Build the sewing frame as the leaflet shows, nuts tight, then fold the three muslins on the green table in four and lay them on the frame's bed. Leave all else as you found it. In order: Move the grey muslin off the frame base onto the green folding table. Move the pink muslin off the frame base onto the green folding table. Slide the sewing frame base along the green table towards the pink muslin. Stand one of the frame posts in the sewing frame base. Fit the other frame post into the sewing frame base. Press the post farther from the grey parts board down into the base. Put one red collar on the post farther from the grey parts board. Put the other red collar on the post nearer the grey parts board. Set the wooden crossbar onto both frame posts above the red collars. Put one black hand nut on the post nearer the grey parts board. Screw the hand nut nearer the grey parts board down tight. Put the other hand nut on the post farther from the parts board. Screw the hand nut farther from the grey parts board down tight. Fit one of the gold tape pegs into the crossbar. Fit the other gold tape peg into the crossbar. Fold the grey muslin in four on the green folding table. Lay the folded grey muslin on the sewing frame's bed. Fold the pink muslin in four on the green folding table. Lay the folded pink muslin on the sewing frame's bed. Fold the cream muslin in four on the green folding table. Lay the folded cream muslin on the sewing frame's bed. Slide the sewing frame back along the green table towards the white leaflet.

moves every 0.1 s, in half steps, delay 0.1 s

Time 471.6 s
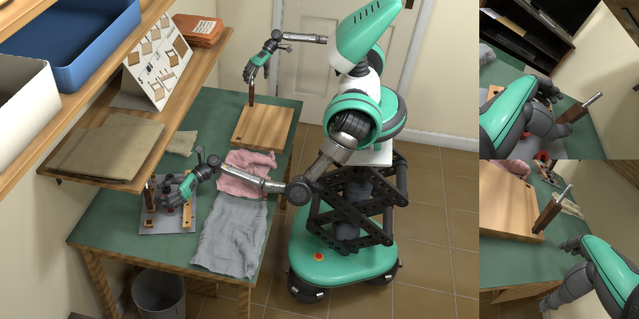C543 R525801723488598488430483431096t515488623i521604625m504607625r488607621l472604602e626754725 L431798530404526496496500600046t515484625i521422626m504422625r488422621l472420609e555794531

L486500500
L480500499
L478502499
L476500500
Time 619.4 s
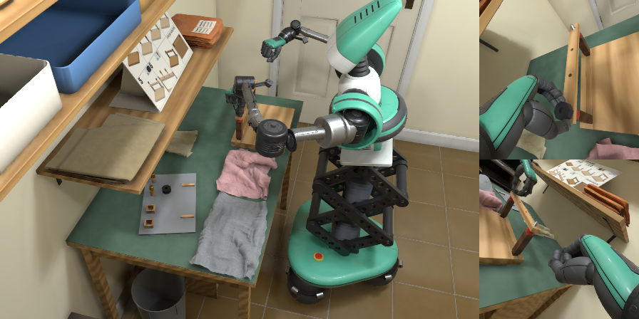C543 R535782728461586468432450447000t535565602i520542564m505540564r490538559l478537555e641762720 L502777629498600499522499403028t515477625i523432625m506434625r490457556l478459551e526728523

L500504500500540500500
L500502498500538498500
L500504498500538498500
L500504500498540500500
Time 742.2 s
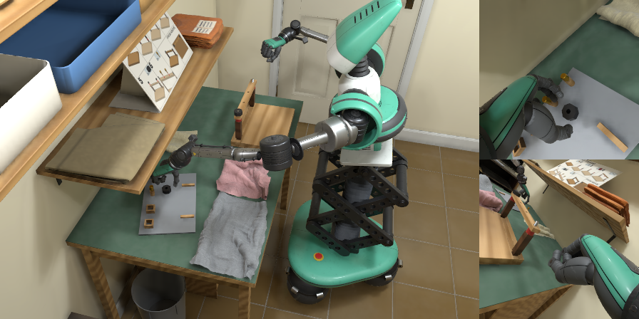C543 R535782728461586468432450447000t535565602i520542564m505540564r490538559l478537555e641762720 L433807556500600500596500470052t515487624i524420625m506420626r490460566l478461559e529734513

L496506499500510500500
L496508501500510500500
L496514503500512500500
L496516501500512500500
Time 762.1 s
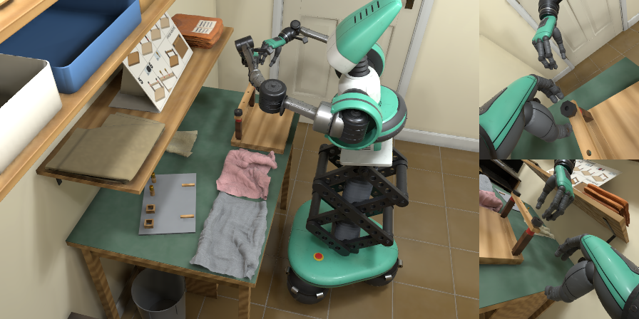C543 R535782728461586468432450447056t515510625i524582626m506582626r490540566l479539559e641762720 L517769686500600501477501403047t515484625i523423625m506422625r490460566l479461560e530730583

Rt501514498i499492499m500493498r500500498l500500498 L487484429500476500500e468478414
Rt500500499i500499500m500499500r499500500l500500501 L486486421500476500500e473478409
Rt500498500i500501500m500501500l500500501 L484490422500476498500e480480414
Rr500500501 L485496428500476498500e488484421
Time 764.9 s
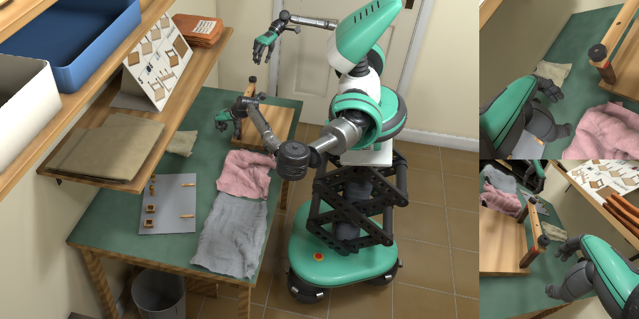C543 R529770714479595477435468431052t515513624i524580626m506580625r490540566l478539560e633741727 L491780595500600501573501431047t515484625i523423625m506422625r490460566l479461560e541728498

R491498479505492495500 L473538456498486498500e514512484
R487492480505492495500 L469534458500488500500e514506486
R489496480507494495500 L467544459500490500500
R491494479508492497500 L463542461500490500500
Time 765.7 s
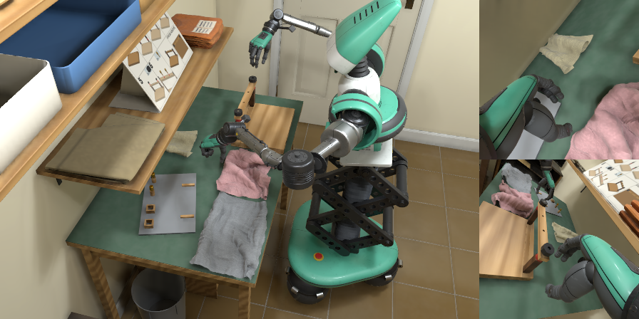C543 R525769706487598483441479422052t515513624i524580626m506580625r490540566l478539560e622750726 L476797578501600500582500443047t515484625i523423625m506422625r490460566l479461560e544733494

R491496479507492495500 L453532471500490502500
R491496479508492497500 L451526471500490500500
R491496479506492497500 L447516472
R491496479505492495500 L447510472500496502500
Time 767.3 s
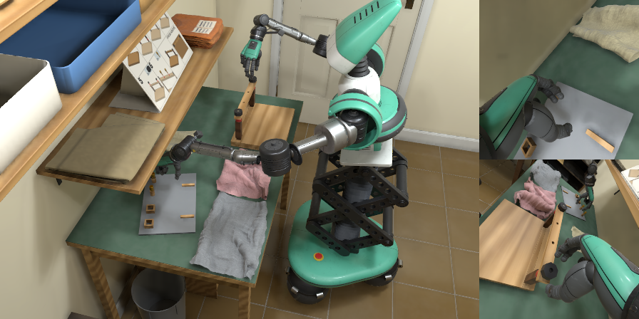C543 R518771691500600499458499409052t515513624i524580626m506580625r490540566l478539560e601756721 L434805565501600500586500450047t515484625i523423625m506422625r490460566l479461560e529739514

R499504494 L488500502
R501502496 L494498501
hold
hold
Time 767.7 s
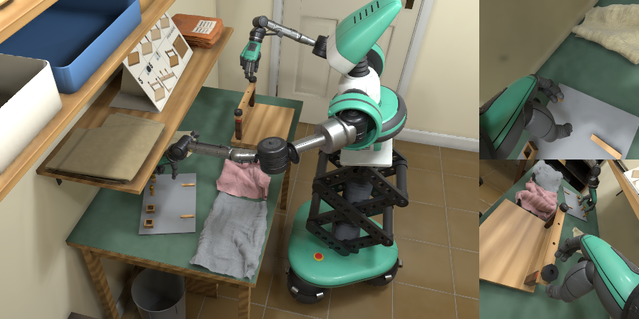C543 R518772689500600499459499409052t515513624i524580626m506580625r490540566l478539560e600757721 L432806566500600500586500450047t515484625i523423625m506422625r490460566l479461560e528740517

hold
R500506502
R500514502
R502518502
R502518502502498500500
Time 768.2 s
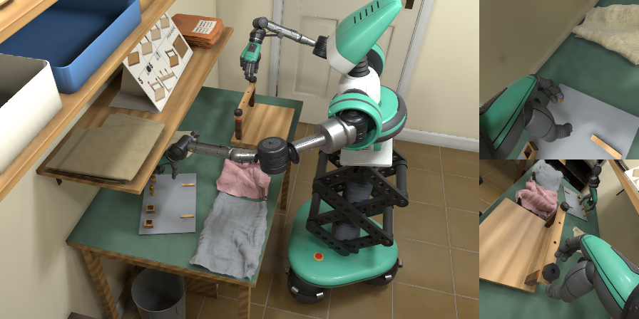C543 R518774690500600499459499409052t515513624i524580626m506580625r490540566l478539560e600757721 L432805566500600500587500450047t515484625i523423625m506422625r490460566l479461560e528740517

R502516502
R502516500
R502510500
hold
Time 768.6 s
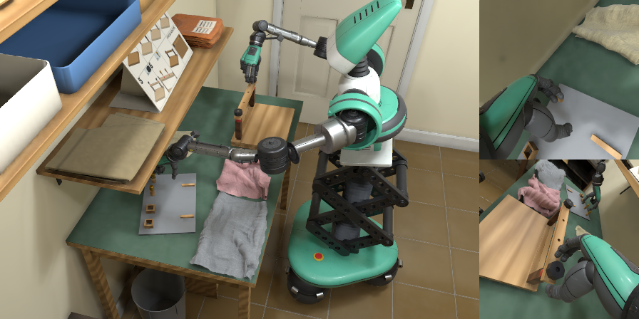C543 R518777690500600500460500408052t515513624i524580626m506580625r490540566l478539560e602758721 L432805566500600500587500450047t515484625i523423625m506422625r490460566l479461560e528740517

hold
Rt500504500i500497500m500497500
Rt500506500i500495500m500495500
Rt500506500i500495500
Rt500505500i500495500m500495500
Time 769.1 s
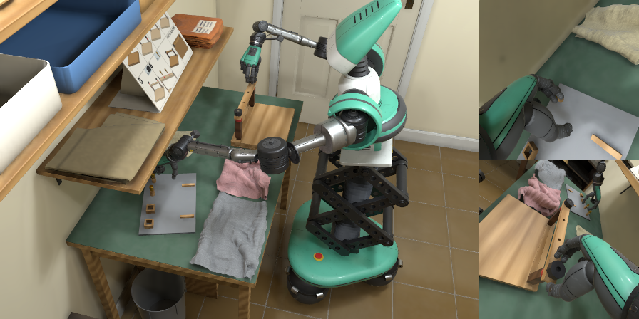C543 R518778690500600500460500408045t515517624i524577626m506577625r490540566l478539560e602758721 L432805566500600500587500450047t515484625i523423625m506422625r490460566l479461560e528740517

Rt500504500i500494500m500495500
Rt500504500i500494500m500495500
Rt500504500i500494500m500495500
Rt500504500i500494500m500495500
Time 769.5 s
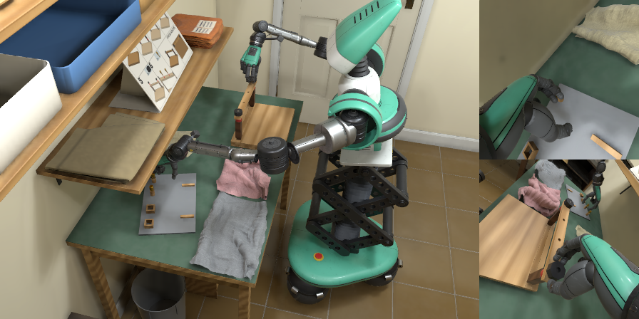C543 R518778690500600500460500408034t515522625i524570626m506571625r490540566l478539560e602758721 L432805566500600500587500450047t515484625i523423625m506422625r490460566l479461560e528740517

Rt500505500i500499500m500495500
Rt500503499i500498499m500499499l500500499
R500500502t500508498i499496498m500498498r500500498l500500498
Rt500509498i499495499m500497499r500500497l501500497
Rt500506499i499496499m500497499
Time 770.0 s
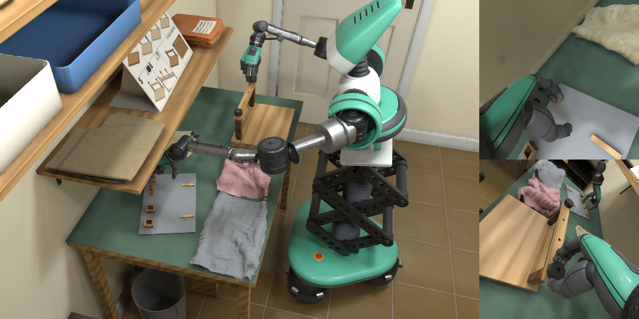C543 R518778690500600500460500408030t515524624i524568625m506570625r490540565l478539559e602758721 L432805566500600500587500450047t515484625i523423625m506422625r490460566l479461560e528740517

Rr500500497l501501497
Rt501506499r500500497
Rl500500498
Rr500500497l500500498
R500500500500502500500i499495499m500496499l500501498
R500500500500516500500t501507499r500501497l500501498
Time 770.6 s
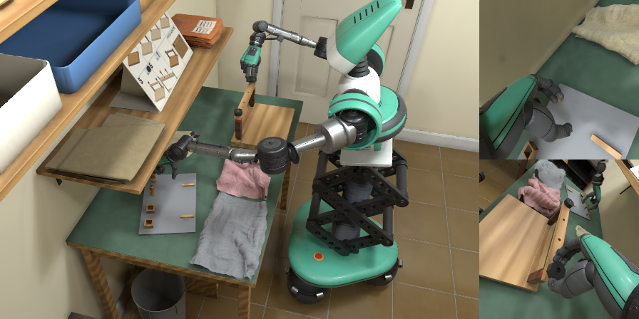C543 R518778690500600500460500408030t515524624i524568625m506569625r490540561l479540555e602758721 L432805566500600500587500450047t515484625i523423625m506422625r490460566l479461560e528740517

R502500500498532500500l500501498
R502500500498540500500r500501498
R502500502500540500500t501508498
R500500502500540500500t501509498r499501498l500501499
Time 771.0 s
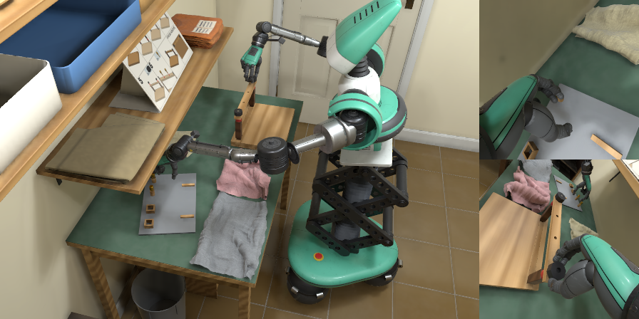C543 R518778690500600499444499417030t515524624i524568625m506569625r490541558l478541552e606758722 L432805566500600500587500450047t515484625i523423625m506422625r490460566l479461560e528740517

R500500500500540500500m500495498
R502500500500540500500i499494499r499501499
R502500500500540500500r500501499e528480510
R500500502498540500500
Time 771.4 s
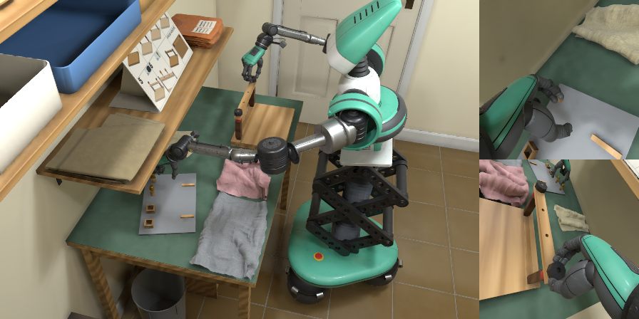C543 R518778690500600500423500436029t515524624i524568625m506569625r490542556l478542551e613756724 L432805566500600500587500450047t515484625i523423625m506422625r490460566l479461560e528740517

R500500502498540500500
R502500502500540500500
R502500500500540500500
R502500500500540498500
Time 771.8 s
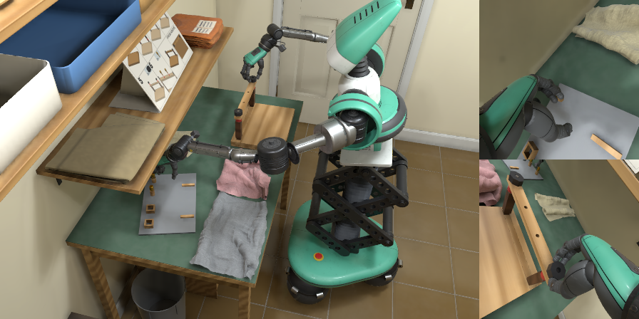C543 R518778690499600499408499461029t515524624i524568626m506569625r490543556l478542551e617752725 L432805565500600500587500450047t515484625i523423625m506422625r490460566l479461560e528740517

R500500502500542498500
R500500502500542500500 L500500500
R500500502500540500500
R502500502500540500500
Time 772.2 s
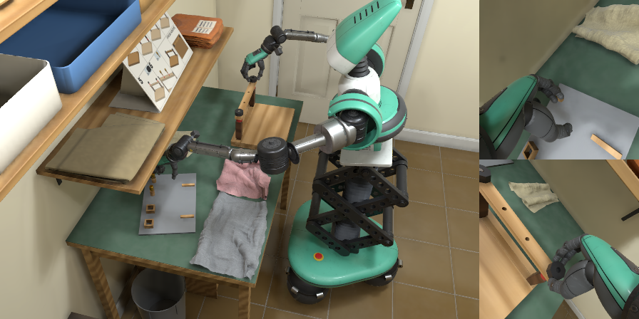C543 R518778690499600499401499490029t515524624i524568626m506569625r490543556l478542551e618752726 L432806565500600500587500450047t515485625i523423625m506422625r490460566l479461560e528740517

R502500500500540500500
R500500500500540500500
R500500502500540498500
R500500502500540498500
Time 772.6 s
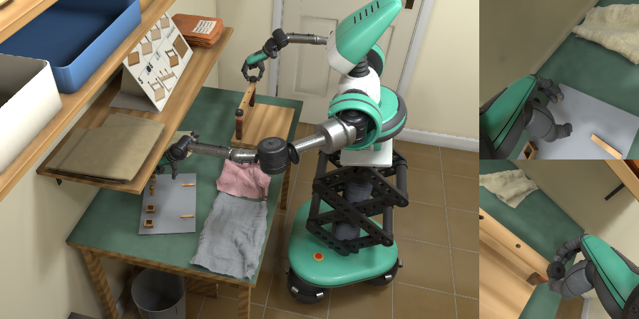C543 R518778690499600499402499518029t515524624i524568626m506569625r490543556l478542551e615754725 L432806565500600500587500450047t515484625i523423625m506422625r490460566l479461560e528740517

R502500502500540500500
R502500500500540500500
R500502500500540498500
R500502502500540498500
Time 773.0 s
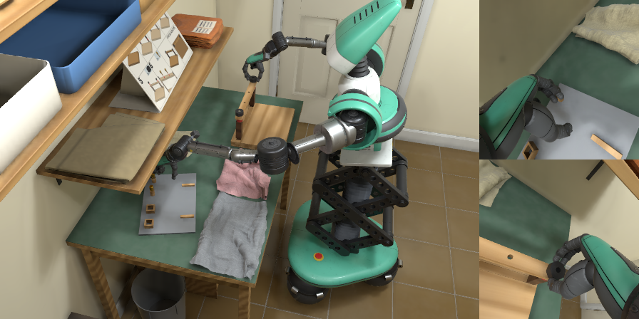C543 R518778690499600499411499546029t516524624i524568626m506569625r490543556l478542551e609757723 L432806565500600500587500450047t515484625i523423625m506422625r490460566l479461560e528740517

R500500502502540500500
R500500500502540500500
R500502500500538498500
R502500502500524498500
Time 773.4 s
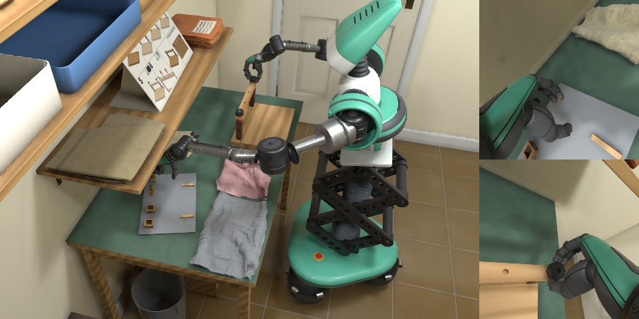C543 R518778690499600500428499569029t515524624i524568626m506569624r490543556l478542551e601760720 L432806565500600500587500450047t515484625i523423625m506422625r490460566l479461560e528740517

R502500502500510500500
Rt501509498m500497499
hold
Rt501507499i500496499m500498500
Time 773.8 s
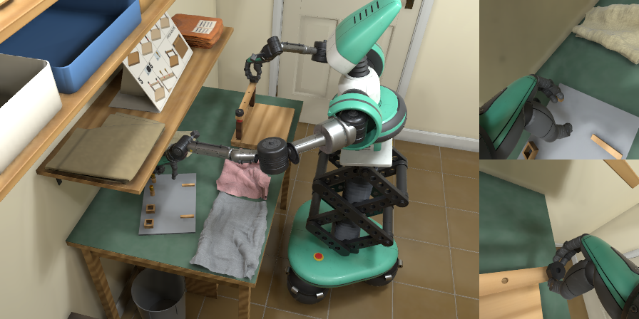C543 R518778690499600500436499577029t515524624i524568625m506569624r490543556l478542551e598762718 L432806565500600500587500450047t515484625i523423625m506422625r490460566l479461560e528740517

Rt500502500i500499500m500499500
Rt500499500i500501500m500501500
Rt500499500i499502500m500501500
Rt500498500i500502500m500502500
Rt500498500i500502500m500503500
Rt500495500i500507500m500506500r500499501l500499501
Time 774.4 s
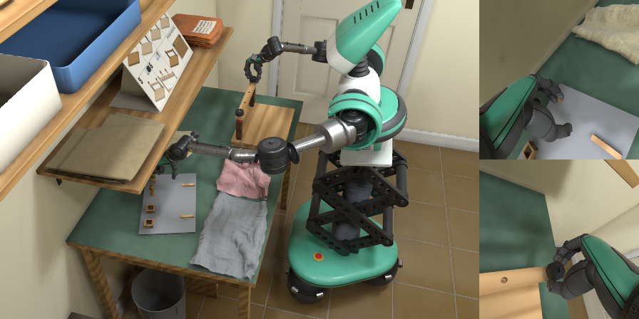C543 R518778690499600500436499577034t516521624i524570626m506570625r490543556l478542551e598762718 L432806566500600500587500450047t515484625i523423625m506422625r490460566l479461560e528740517

Rt500494500i500508500m500507500r500499502l500500503
Rm500506500r500500505l501498505
Rr500499504l500499503
Rr500499506l501498505
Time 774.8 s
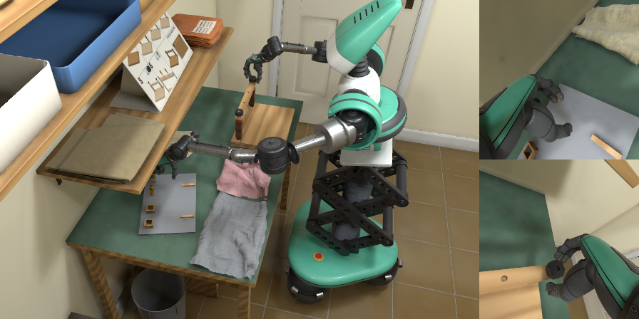C543 R518778690499600500436499577047t515516624i524578626m506578625r490542559l478540555e598762718 L432806566500600500587500450047t515484625i523423625m506422625r490460566l479461560e528740517

hold
Rr500499505l501499503
Rr500500502l500500502
Rr500500502
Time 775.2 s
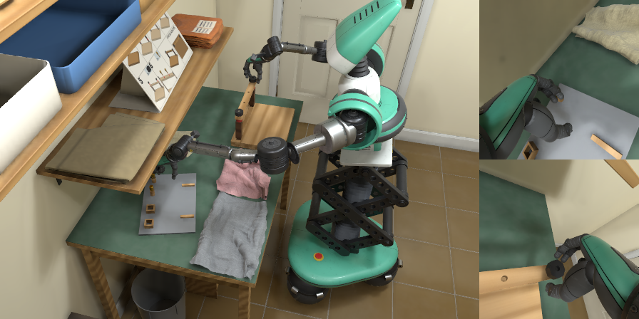C543 R518778690499600500436499577048t515515624i524578626m506579625r490540565l479539559e598762718 L432806566500600500587500450047t515485625i523423625m506422625r490460566l479461560e528740517

Rr500500501
hold
R500500500500498500500
R500500500500484500500
R500498500500466500500e531482515
R502498500500452500500
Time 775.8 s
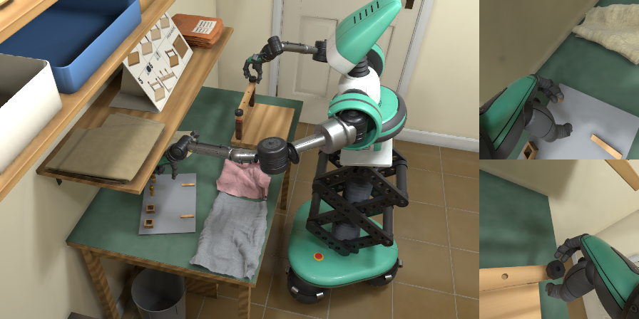C543 R518778690499600500430500572048t515515624i524578626m506579625r490540566l478539560e599761719 L432806565500600500587500450047t515484625i523423625m506422625r490460566l479461560e528740517

R502496500500446500500
R502500500500438502500
R500498500500432502500
R502498502500428502500
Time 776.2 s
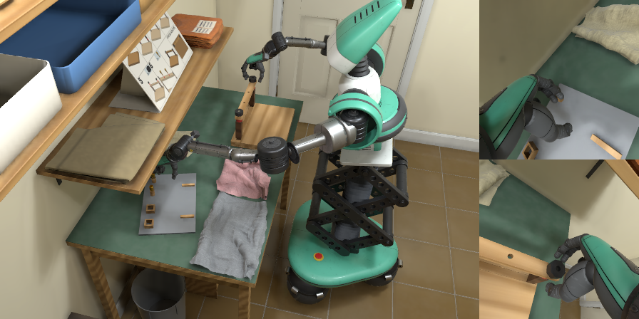C543 R518778690500600500407500538048t515515624i524578626m506579625r490540566l478539560e609757723 L432806566500600500587500450047t515484625i523423625m506422625r490460566l479461560e528740518

R502498502500424500500
R500500502500422500500
R500498500498420502500
R500500500498420502500
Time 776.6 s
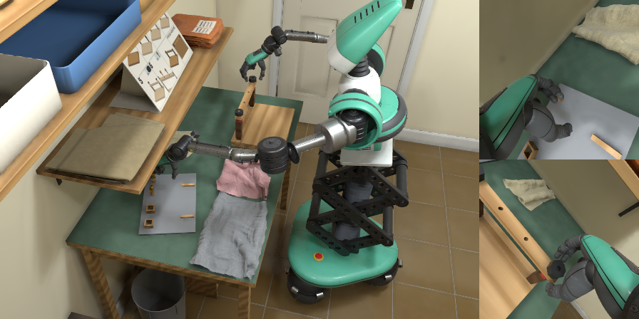C543 R519778690500600500401500484048t515515624i524578626m506579625r490540566l478539560e617752725 L432805566500600500587500450047t515484625i523423625m506422625r490460566l479461560e528740518

R500498502500420502500
R500500502500420500500
R500500500500420500500
R500500500500424500500
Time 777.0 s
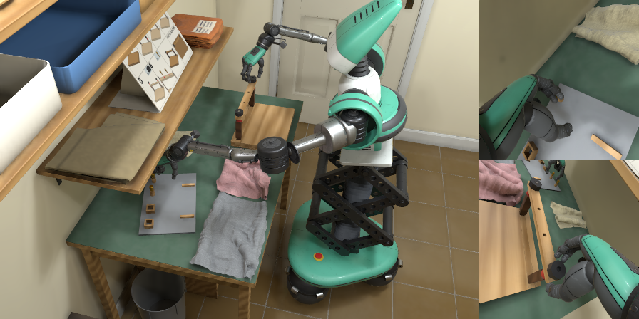C543 R519778690500600499425499433048t515515624i524578626m506579625r490540566l478539560e614754724 L432805566500600500587500450047t515484625i523423625m506422625r490460566l479461560e528740518

R500500500502428502500
R500500500502434502500
R500500500502440500500
R500500500500448500500
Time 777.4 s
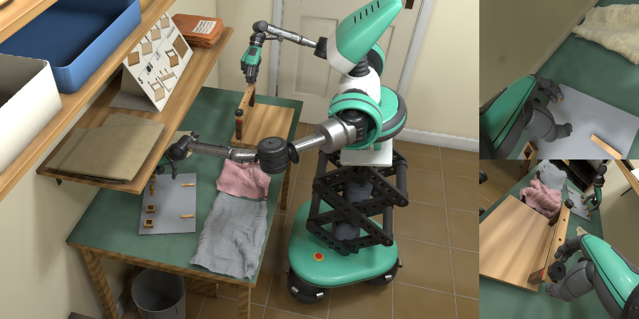C543 R519778690500600499467499406048t515515624i524578626m506579625r490540566l478539560e602758721 L432806566500600500587500450047t515484625i523423625m506422625r490460566l479461560e528740517

R500498500500458500500
R502498500502476500500
R502498500502490500500
hold
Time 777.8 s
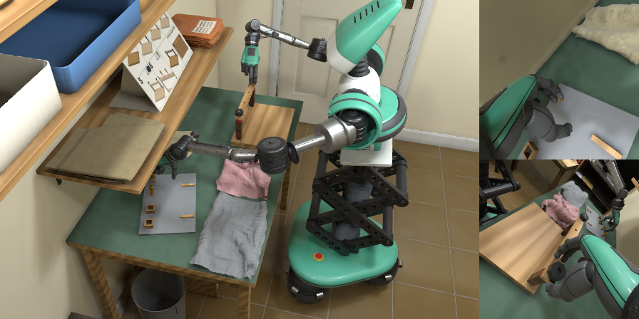C543 R519778690500600499491500400048t515515624i524578626m506579625r490540566l478539560e594759717 L432806566500600500587500450047t515485625i523423625m506422625r490460566l479461560e528740517

hold
Rt500503500i500497500m500498501
Rt500505500i500494500m500496501
Rm500495500
Rt499504500i500494500m500494500
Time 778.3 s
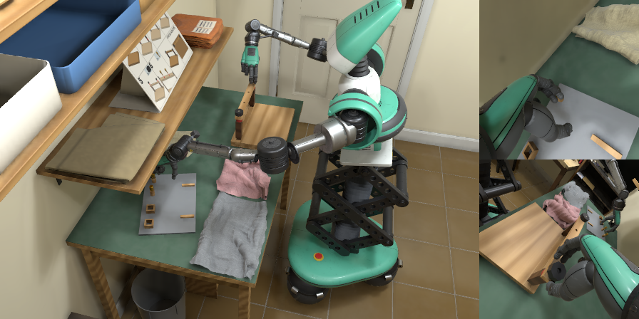C543 R519778690501600500492500400042t516518624i524574626m506576626r490540566l478539560e594758717 L432806566500600500587500450047t515485625i523423625m506422625r490460566l479461560e528740518

Rt499504500i500494500m500494500
Rt500504500i500494500m500495500
Rt500504500i500494500m500494500
R500500500t500504500i500494500m500499500
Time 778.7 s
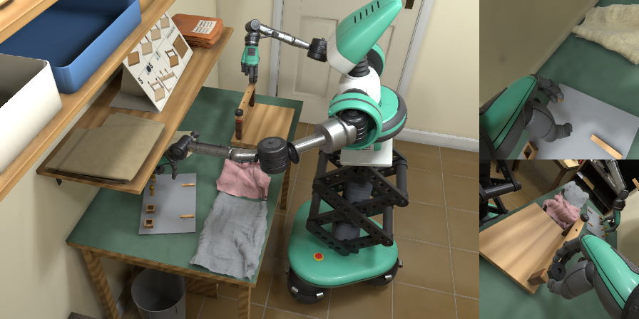C543 R519778690501600500492500400031t515522624i524568626m506570626r490540566l478539560e594759717 L432806566500600500587500450047t515484625i523423625m506422625r490460566l479461560e528740518

Rt500501500i500498500m500499500
Rt500505499i499497499m500497499r500500499l501500499
Rt501510498i499495498m500494498r500500497l501500497
hold
Rt501511498i499493499m500493498r500500497
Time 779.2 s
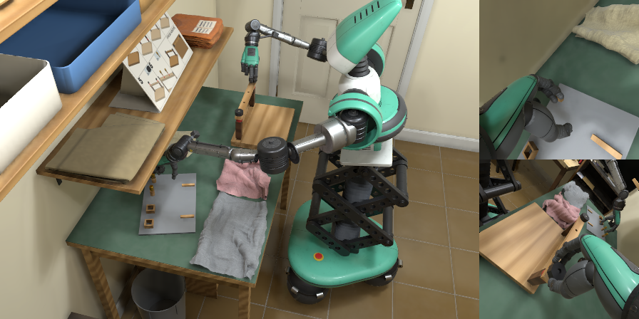C543 R519778690501600500492500400028t515524624i524566626m506569626r490540564l479539558e593759717 L432806566500600500587500450047t515484625i523423625m506422625r490460566l479461560e528740517

Ri499493499r500500497l501500497
hold
Ri499494498r500500497
Rr500500497l500500498
R500500500500504500500
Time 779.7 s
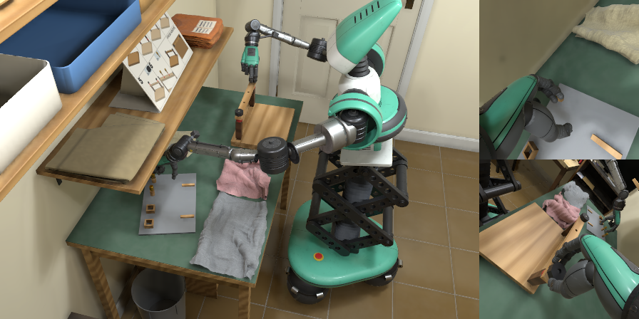C543 R519778690501600500492500400028t515524624i524565626m506569626r490540560l479539554e593759717 L432806565500600500587500450047t515484625i523423625m506422625r490460566l479461560e528740518

R500500500500518500500e518496509
R502500502500532500500r500501498l500501498
R502500502500538500500
R500500502498540500500
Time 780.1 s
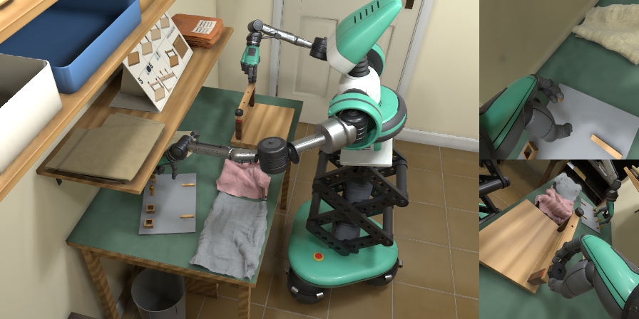C543 R519778690501600500477500403028t514524624i524565626m506569626r491540558l479540552e597758719 L432806565500600500587500450047t515484625i523423625m506422625r490460566l479461560e528740518

R500500502498542500500r499501499l500501499
R500502502500542500500
R500500502500542500500
R500500502500542500500t503510498r500502499l500501500
